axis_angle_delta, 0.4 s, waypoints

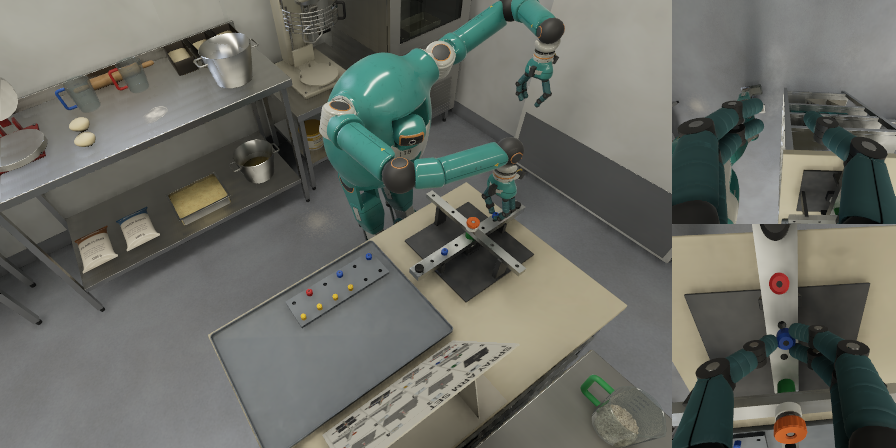R 516 -39 106, 6 -2 -100, 99 -14 6, 10, tips 0 -15 145, 12 13 146, -12 12 146. L 340 369 221, 1 0 -100, 99 -14 1, 40, tips 0 29 146, 12 -29 146, -12 -28 146. Base. Camera 892 -880 1099, -53 36 -76, 65 75 -10

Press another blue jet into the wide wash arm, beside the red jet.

right position: -0.1 0.4 -0.8; rotation: 0.28 0.96 0.00 1.6; gripper: 0.0; thumb: 0.0 0.9 -0.4; index: 0.0 -0.8 -0.3; middle: 0.0 -0.6 -0.2
left position: 0.0 0.0 0.0; gripper: 4.0; thumb: 0.0 0.0 0.0; index: 0.0 0.0 0.0; middle: 0.0 -0.1 0.1
base: 0.0 0.0 0.0
